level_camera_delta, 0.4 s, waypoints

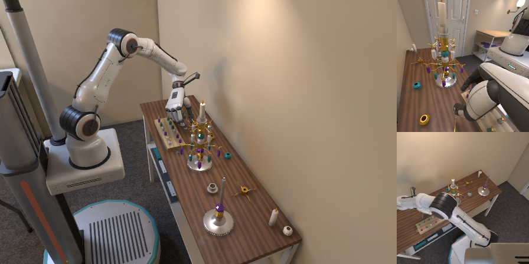R -24 821 1155, 41 89 -21, -43 -2 -90, 26, tips 21 34 176, 22 100 178, 9 62 105, -14 57 94, -30 56 85. Base. Camera 945, 2 60 80, 100 -3 0

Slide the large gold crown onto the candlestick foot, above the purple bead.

R532561634502515498500t499500500i500500500m500500500r499500500l500500499 B500500500
